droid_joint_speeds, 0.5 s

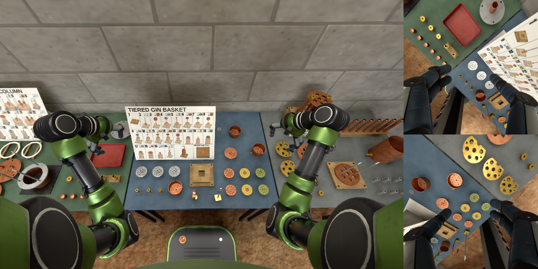R joints 25 8 120 39 -107 129, 479 -331 255, 0 0 -100, -71 -71 0, 70, tips 0 -44 145, 12 43 147, -12 43 147. L joints 28 5 134 38 -111 126, 445 350 302, 12 12 -99, 70 -71 0, 69, tips 0 44 146, 12 -43 146, -12 -43 146. Torso joints 741. Base. Head 0 58. Camera 102 0 912, 53 0 -85, 0 -100 0

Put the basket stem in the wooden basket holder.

[-0.07, 0.22, -0.83, 0.08, 0.07, -0.31, 0.40, 0.000, -0.003, 0.000, 0.000, 0.003, 0.000, 0.000, 0.003, 0.000, -0.44, -0.25, 0.05, -0.09, 0.10, 0.15, 0.72, 0.000, -0.030, -0.003, 0.000, 0.025, -0.002, 0.000, 0.025, -0.002, 0.000, 0.000, 0.000, 0.000, 0.00, 0.00]
